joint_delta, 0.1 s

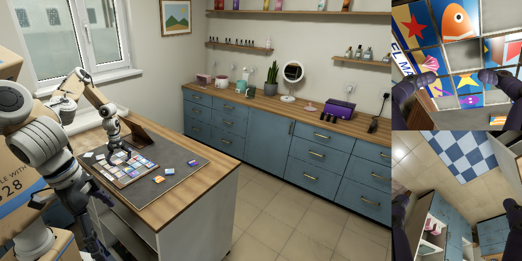R joints 130 17 -97 89 -84 25 51, 439 -133 1249, 27 11 -96, -39 92 0, 126, tips 0 -74 146, 0 74 147. L joints 62 118 -117 120 -30 -4 -47, 77 524 895, 13 -11 -99, 63 78 0, 52, tips 0 35 133, 0 -34 134. Torso joints 594. Base. Camera 703 -439 1675, -18 86 -47, 98 20 0

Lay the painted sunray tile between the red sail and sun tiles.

R500501501502500500501500i500500500 L481401631467389495536500t500500500i500500500 B500500500
